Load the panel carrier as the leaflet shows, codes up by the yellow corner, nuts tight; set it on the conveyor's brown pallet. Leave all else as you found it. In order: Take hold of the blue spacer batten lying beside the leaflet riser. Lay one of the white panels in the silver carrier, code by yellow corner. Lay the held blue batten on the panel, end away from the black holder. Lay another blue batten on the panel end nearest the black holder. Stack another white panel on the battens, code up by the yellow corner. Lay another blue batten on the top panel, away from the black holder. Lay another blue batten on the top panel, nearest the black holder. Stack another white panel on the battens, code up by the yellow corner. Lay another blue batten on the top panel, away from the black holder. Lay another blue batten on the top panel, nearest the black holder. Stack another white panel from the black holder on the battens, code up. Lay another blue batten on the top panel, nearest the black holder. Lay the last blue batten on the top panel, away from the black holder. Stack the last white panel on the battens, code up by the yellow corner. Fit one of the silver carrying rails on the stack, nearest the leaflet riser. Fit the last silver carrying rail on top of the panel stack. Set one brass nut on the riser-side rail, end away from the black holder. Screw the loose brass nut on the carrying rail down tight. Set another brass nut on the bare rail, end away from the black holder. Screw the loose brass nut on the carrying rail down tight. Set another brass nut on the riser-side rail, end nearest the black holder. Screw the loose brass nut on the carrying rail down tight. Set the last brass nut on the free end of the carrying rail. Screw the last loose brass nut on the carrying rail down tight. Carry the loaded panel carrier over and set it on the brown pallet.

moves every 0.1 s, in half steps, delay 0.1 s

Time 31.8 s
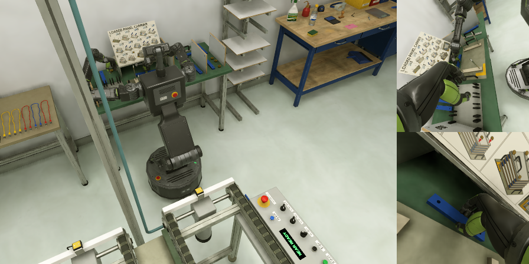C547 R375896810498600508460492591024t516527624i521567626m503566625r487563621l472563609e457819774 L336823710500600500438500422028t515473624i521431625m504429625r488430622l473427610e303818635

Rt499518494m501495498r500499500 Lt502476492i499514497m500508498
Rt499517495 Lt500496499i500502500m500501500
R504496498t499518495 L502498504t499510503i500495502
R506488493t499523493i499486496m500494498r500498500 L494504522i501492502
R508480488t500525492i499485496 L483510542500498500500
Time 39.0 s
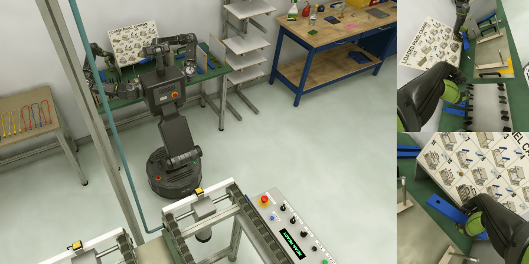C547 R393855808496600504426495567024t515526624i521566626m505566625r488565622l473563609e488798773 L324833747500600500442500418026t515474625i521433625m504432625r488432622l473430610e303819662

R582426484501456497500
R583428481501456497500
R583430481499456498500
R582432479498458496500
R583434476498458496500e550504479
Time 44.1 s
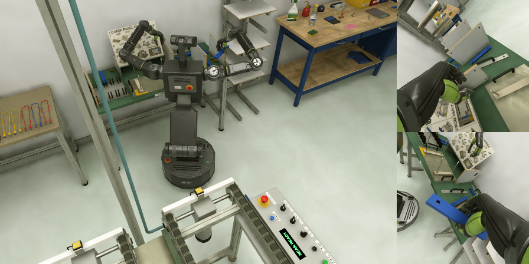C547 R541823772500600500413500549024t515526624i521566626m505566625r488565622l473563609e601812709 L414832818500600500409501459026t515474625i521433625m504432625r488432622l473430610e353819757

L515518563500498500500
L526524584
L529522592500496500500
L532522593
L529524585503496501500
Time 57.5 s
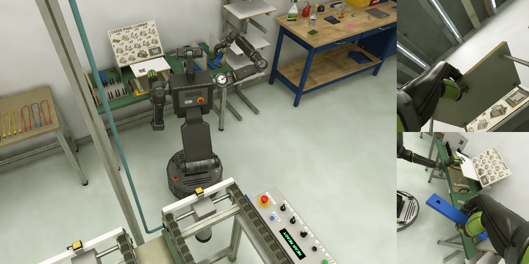C547 R534823750500600500403500525024t515526624i521566625m504566625r487565622l473563609e607812704 L400862758469474591471594517005t516461624i520440626m504442626r488445621l474444609e415901644

L497512499e487498499
Le494500500
hold
hold
L501514497502500499500e492498497
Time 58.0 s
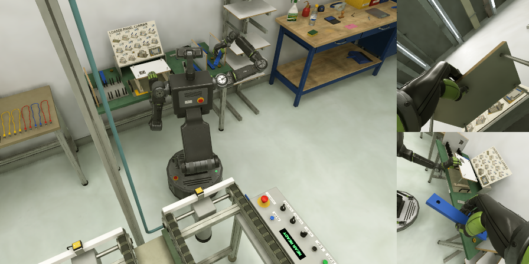C547 R534823750500600500403500525024t515526624i521566625m504566625r487565622l473563609e607812704 L400865758469474591471594517005t516461624i520440626m504442626r488445621l474444609e414901644

L500534496e485496495
L498546496502500499500i500529485r501506497l501502499e488498498
L497548499
L499552498
L499550498500500500500
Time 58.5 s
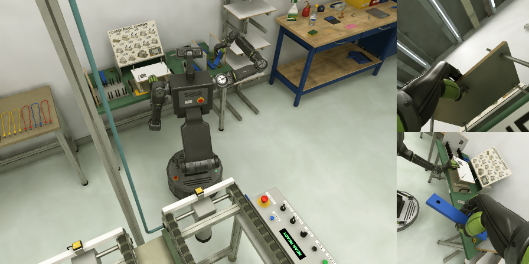C547 R534823750500600500403500525024t515526624i521566625m504566625r487565622l473563609e607812704 L400877758468475591472595517005t516461624i520440626m504442626r488445621l474444608e412901645

L499542498497500499500
L499532498495500498500
L499514498
hold
hold
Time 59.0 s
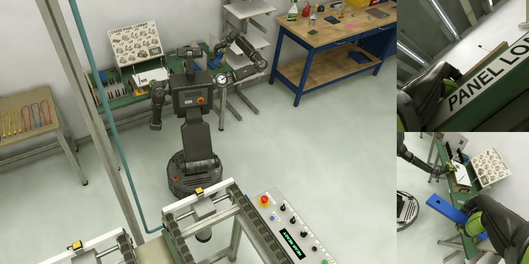C547 R534823750500600500403500525024t515526624i521566625m504566625r487565622l473563609e607812704 L400886758468478592473595513005t516461624i520440626m504442626r488445621l474443608e413901645

hold
hold
L498502496491500495500t498472487i500522490m500508497r500504498l500501499
L498506496484500492500t498490497i500508498m500503499r500501499l500501500
L500508496479500491500t500501500i499499500m500499500r500499500l500499500
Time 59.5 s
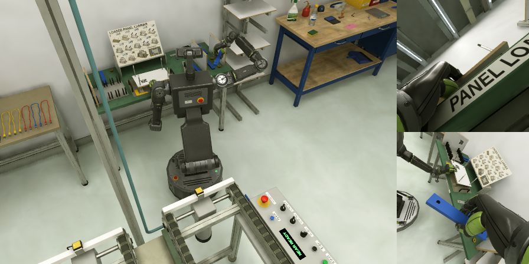C547 R534823750500600500403500525024t515526624i521566625m504566625r487565622l473563609e607812704 L400887758468486594477597506006t516462624i521440626m504442626r488444621l474444608e413901642

L499508498479500491500t500503500i499497500m500497500r500497500l499497501e497494473
L499510498478500489500t500504499i499495499m500495499r500495500l500494500e491492473
L499510498478500489500t499506499i501495499m500495499r500493500l500493500e496494476
Lt499505500i501499500m500497500l499495500
Lt498502500i501501500l499496501
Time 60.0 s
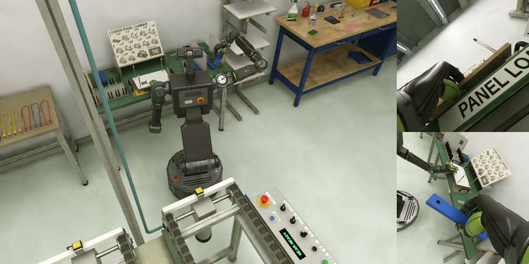C547 R534823749500600500403500525024t515526624i521566625m504566625r487565622l473563609e607811704 L401889758467505594484598489020t516471624i520434625m504437625r488437621l474436609e413899636

hold
L497504499500500500500i500501500
hold
L497502499499500498500t499498500m500501500r500503500l500503500
L497502499491500495500t500493498i500503499m500502499r500506500l500506500
L497502499484500492500t500488497i500505499m500503499
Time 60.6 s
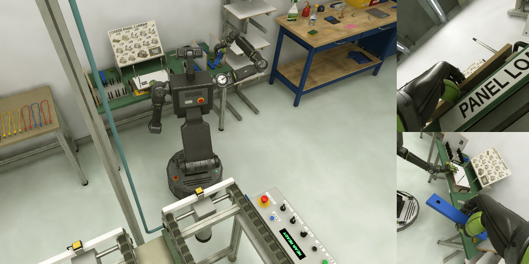C547 R534823749500600500403500525024t515526624i521566625m504566625r487565622l473563609e607811704 L401890758468508594486598487020t515472625i521436626m504437626r488438621l473436609e414899635

L497500499479500491500t499497500i500501500m500501500r500498500l500498500
L497498499476500490500
L500502496479500491500
L501508491484500493500m500499500
L506508482t499496499
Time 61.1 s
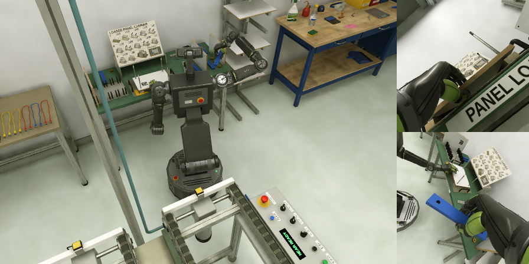C547 R534823749500600500403500525024t515526624i521566625m504566625r487565622l473563609e607811704 L401893757469529590493594467019t515472625i521438625m504438625r488437622l473435609e419899631

L510502472t500496499
L513500464499500498500
L517498458t500498499
L521496450
L521496450
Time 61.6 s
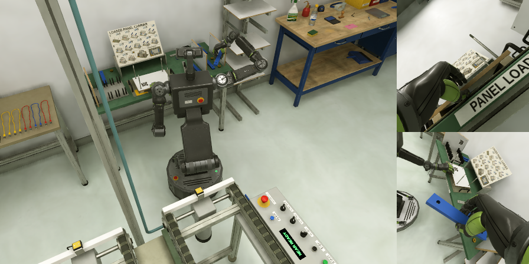C547 R534823749500600500403500525024t515526624i521566625m504566625r487565622l473563609e607811704 L404893749470532590495594465015t515468624i521438625m504437625r488437622l473435609e423896621

L511498469t500501500
hold
hold
hold
hold
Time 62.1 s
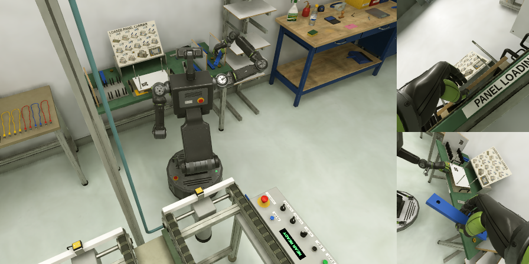C547 R534823749500600500403500525024t515526624i521566625m504566625r487565622l473563609e607811704 L407893744470532590495594465015t515468624i521438625m504437625r488437622l473435609e424894617

hold
L498500501
L498502501
hold
L498500501
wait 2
R472504510500494500500 L489474511485508495500t500513500i500488500m500488500r500489500l500489500
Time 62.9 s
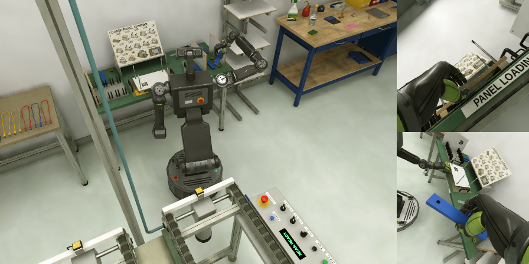C547 R534823749500600500403500525024t515526624i521566625m504566625r487565622l473563609e607811704 L407893744470532590495594465015t515468624i521438625m504437625r488437622l473435609e424894618

R442510522500486500500 L481448521473518492500t500518500i500483500m500484500r500485500l499484500
R423516529500482500500 L477434527464526491500m500486500r500485500l500487500
R416522532500480500500 L477430529459528491500m500493500l500493499e423512555
R410524535500478500500 L476424531455530490500e382504586
R407526536500478500500 L473420535450530495500e341482618
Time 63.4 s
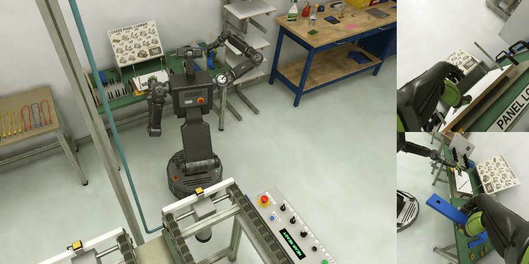C547 R515828757500600499400500508024t515526624i521566625m504566625r487565622l473563609e598805719 L402877751493562578491578438050t515486624i521421625m504421625r488420622l472419609e406896630

R404526535500478500500 L474418537448532500500l500499500e322446636
R404526535500478500500 L473420535449530502500
R412524532500478500500 L475422530454528504500
R421522528500480500500e427494554 L480424525457528507500
R425520527501480502500e425496548 L485422517462530507500
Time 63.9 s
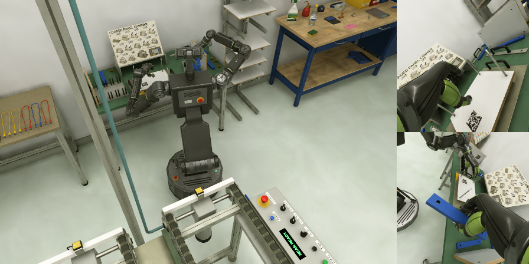C547 R490835766501600498401501487024t515526624i521566625m504566625r487565622l473563609e578802737 L397858759509590542468543415050t515486624i521421625m504421625r488420622l472418609e366873665

R419522529503480501500e414504548 L488412496469534508500e449392581
R410524533502478499500e401510549 L488402477473540509500
R405526533500476500500e391514545 L490398461482540508500
R405528533500476500500e385518536 L497402450486540508500
R410530533500478500500e383522526 L502412441487540510500e487426531
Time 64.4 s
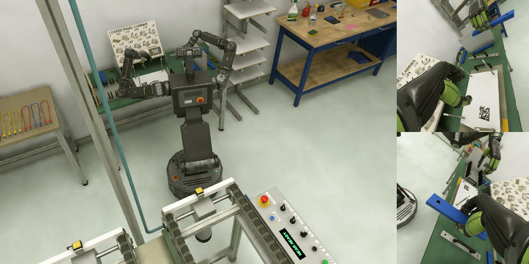C547 R465843776502600498406501466024t515526624i521566625m504566625r487565622l473563609e550805749 L394833752511598517437520425050t515486624i521421625m504421625r488420622l472418609e358848682

R421532528501480502500 L509424432487536510500e480420504
R445538518503486501500t500524492m500494497r501496499 L520452418487526512500e472428468
R468536511502492499500 L530480410486518512500e470442443
R488522503502496499500 L533496413487512510500e478460446
L528500432490508508500e488480466
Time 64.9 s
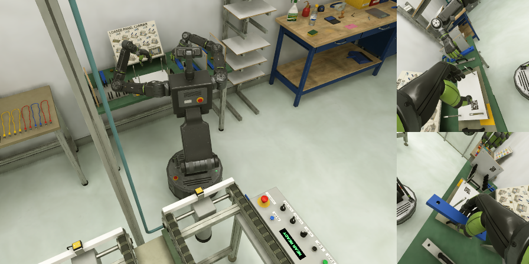C547 R451852781502600498411501455024t514526624i521566625m504566624r487565622l473563609e531810752 L398823730502600503420503441050t515486624i521421625m504421625r488420622l472418609e351830674

Rt501526491m500493498 L518502465
hold
R503498501i499486496 L504500498
hold
hold
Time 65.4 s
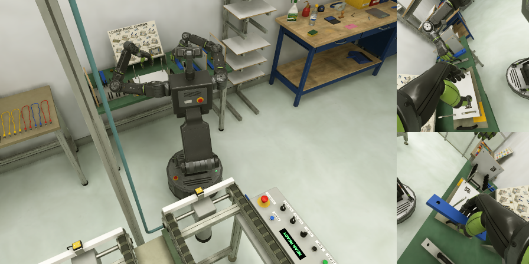C547 R451852781502600499411501455024t514527624i521566625m504566625r487565622l473563609e531810752 L399823726500600500419501442050t515486624i521421625m504421625r488420622l472418609e350829672

Rt501525492i500486496
R506496498 L506496498
Rt501523493i500487497m500494498 L507496497
R504496498t501522493 L507496497
R504496498i499488497
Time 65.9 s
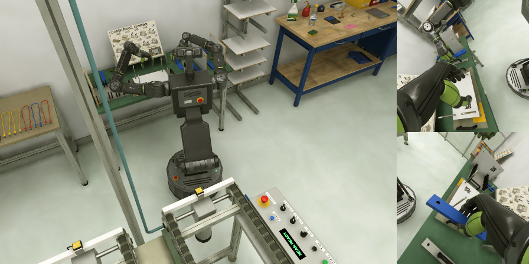C547 R452852781502600499411501455025t514526624i522566626m504566625r488565622l473563609e531810752 L400823725500600500419501442050t515486624i521421625m504421625r488420622l472418609e350829672

Rt501520494i499489496m500495498r501496499
Rt501519495i499489497
Rt501518495i500490497r501497499
Rt501520494i500489497 B503507500
Rt501521494r500497499 B509519500
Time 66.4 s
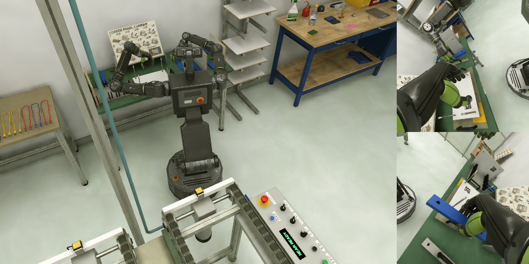C547 R451852781502600499411501455025t514526624i522566626m504566625r488565622l473563609e530810752 L400822725500600500419500442050t515486624i521421625m504421625r488420622l472418609e349829673

Rt501522493i499488496 B515532501
Rt502523493m500494498 B519541501
B521544501
Rt502524492i499487496 B520542501
Rt502525492 B516534501
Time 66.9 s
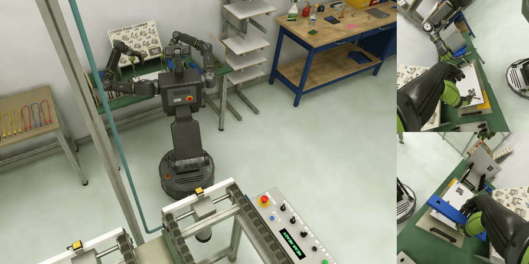C547 R426852787503600499411502455025t514526624i521566625m504566625r488565621l473563609e507810758 L375823731501600500419501442050t515486624i521421625m504421625r488420622l472418609e327829678

Ri500486496 B510521501
hold
L516494496499500503500
hold
hold
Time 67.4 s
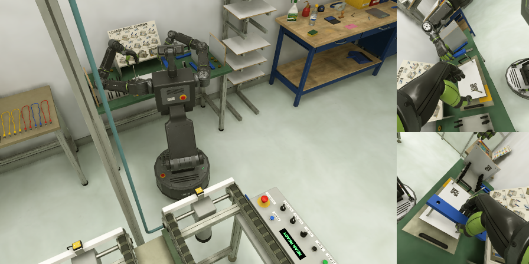C547 R424851788502600499411501455024t515526624i522566625m504566625r488565622l473563609e503810760 L373822732499600500419500442050t515486624i521421625m504421625r488420622l472418609e322829680

hold
hold
hold
Rt502524492i499487496
hold
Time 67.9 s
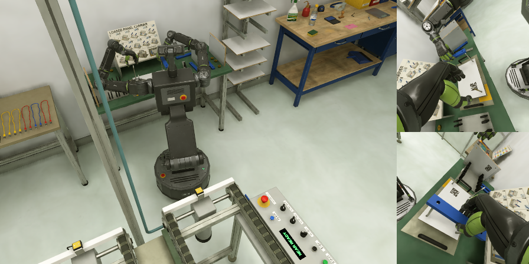C547 R422852788502600499411501455024t515526624i521566625m504566625r488565622l473563609e502810760 L371823732500600500419500441050t515486624i521421625m504421625r488420622l472418609e321829680

hold
R501498497498498501500
R500500496498496501500
R502500495499496503500
R504500494497496503500
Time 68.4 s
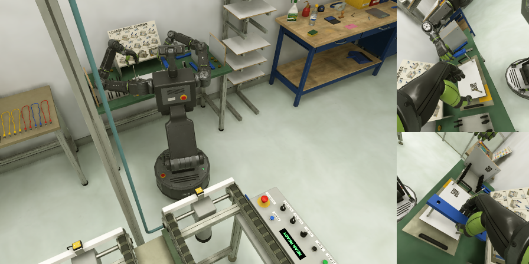C547 R422852788501600498412500453024t515527624i521566625m504566625r488565621l473563609e502811760 L371823732500600500419500441050t515486624i521421625m504421625r488420622l472418609e321829680

R505504496
R503508497
R503508497
R504508498
hold
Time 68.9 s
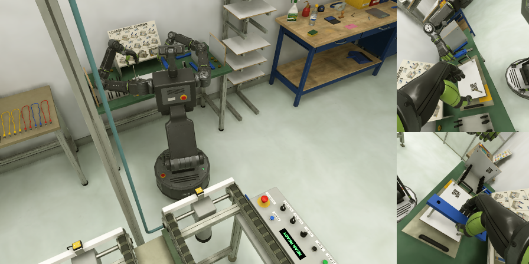C547 R422854787501600496412499452024t515527624i521566625m504566625r488565621l473563609e502813760 L371823732500600500419500441050t515486624i521421625m504421625r488420622l472418609e321829680

hold
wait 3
R502498499
hold
hold
hold
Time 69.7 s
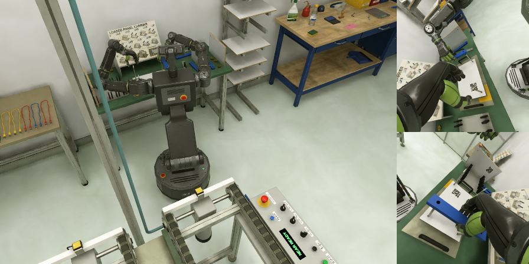C547 R422855788500600496412499452024t515527624i521566625m504566625r488565621l473563609e502813760 L371823732500600500419500441050t515486624i521421625m504421625r488420622l472418609e321829680

R504502498500500506500
R506506498502500510500
R506512500500500506500
R506518498
R504524498
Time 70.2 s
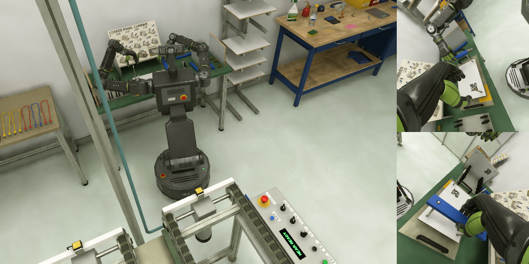C547 R422858788496600497413495452024t515527624i521567625m504566625r488565621l473563609e504816760 L371823732500600500419500441050t515486624i521421625m504421625r488420622l472418609e321829680

R504524498
R504512498
R504502498
hold
hold
R501512497503500497500
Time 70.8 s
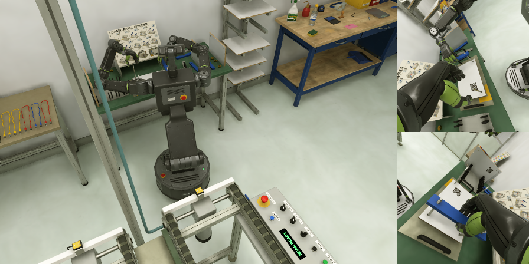C547 R422861788496600497412495452024t515527624i521567625m504566625r488565622l473563609e505818761 L371823732500600500419500441050t515486624i521421625m504421625r488420622l472418609e321829680

R498528496503500492500
R500538496e489508500
R501542497
R504544498
R503548497
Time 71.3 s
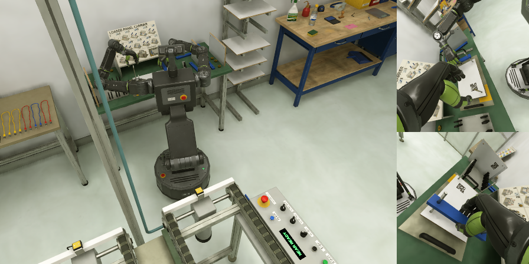C547 R422872788500600498412499452024t515527624i521567625m504566625r488565622l473563609e503821761 L371823732500600500419500441050t515486624i521421625m504421625r488420622l472418609e321829680

R503548497502500499500
R502548499
R502546499
R501542497e491520499
R503532497e492514501
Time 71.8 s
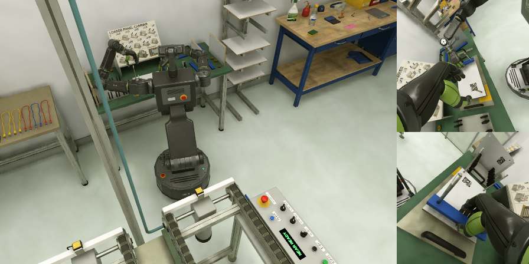C547 R422885788500600498412499452024t515527624i521567625m504566625r488565621l473563609e503829761 L371823732500600500419500441050t515486624i521421625m504421625r488420622l472418609e321829680

R504522498e497514497
R504510498e496508500
hold
hold
Rt503524492i499485495m501493497r500497499
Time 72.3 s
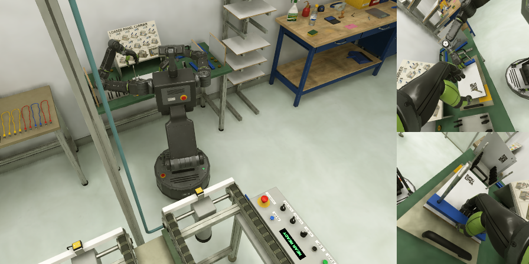C547 R422888788500600499412499452024t515527624i521567625m504566625r488565622l473563609e502830760 L371823732500600500419500441050t515486624i521421625m504421625r488420622l472418609e321829680

Rt502519495i500489497m501495498r500498499
Rt501506499i500496500m500498500r500499500
Rt500499500i500501500m499501500r500501500l500501500
Rt500497500i500503500m499503500r500503500l500504500
Rt500496500i500505500m500505500r500505500l500506500
Rt500488500i500513500m500513500r500513500l500513500
R501498497t500490500i500510500m500511500r500512500l500513500
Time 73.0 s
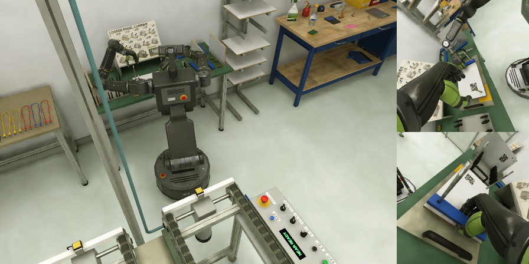C547 R422889788500600499412499452037t515521624i521573626m504573625r488572622l473570609e502830760 L371823732500600500419500441050t515486624i521421625m504421625r488420622l472418609e322829680

R501498497m500507500l500510500
Rt500498500i500501500l500506500
hold
R504494498
R508478499500502500500t500501500
R513458499500504500500
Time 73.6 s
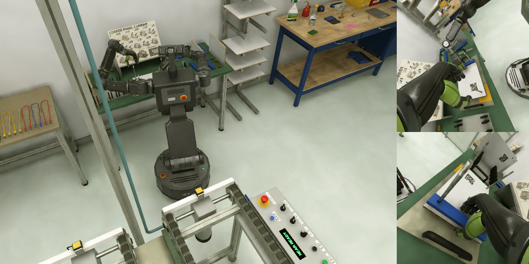C547 R422888788500600498412499452051t515514624i521580626m503580625r488580622l473582609e503829761 L371823732500600500419500441050t515486624i521421625m504421625r488420622l472418609e321829680

R524444501501512502500
R539438501501520502500
R553430502501526502500e571452494
R562424503501530502500e576446490
R566420503500532500500e579446481
